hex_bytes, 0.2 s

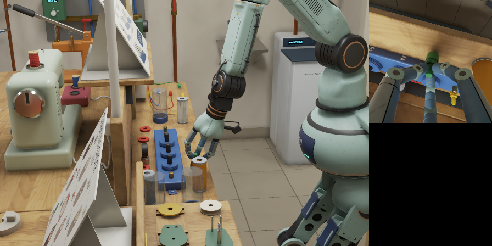R 23 715 1523, -37 92 12, -24 3 -97, 9, tips 0 -13 146, 10 6 146, -11 6 147. Base. Camera 747, -1 37 93, 100 2 0

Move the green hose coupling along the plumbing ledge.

8007FD80A800800800FFF800800800800800800800800800800800800
